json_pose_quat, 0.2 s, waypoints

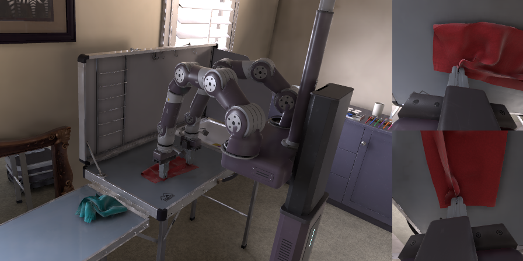R 442 -88 809, -5 0 -100, 99 -9 -5, 1. L 445 106 809, -1 0 -100, -8 -100 0, 3. Base. Camera -389 1166 1580, 51 -78 -37, -81 -58 11
{"right": {"position": [0.442, -0.088, 0.809], "rotation": [0.017, -0.739, -0.673, 0.020], "gripper": 0.001}, "left": {"position": [0.445, 0.106, 0.809], "rotation": [0.002, 0.999, -0.040, -0.003], "gripper": 0.003}, "base": [0.000, 0.000, 0.000]}

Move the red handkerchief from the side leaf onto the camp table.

{"right": {"position": [0.442, -0.089, 0.808], "gripper": 0.003}, "left": {"position": [0.444, 0.106, 0.809], "gripper": 0.002}}
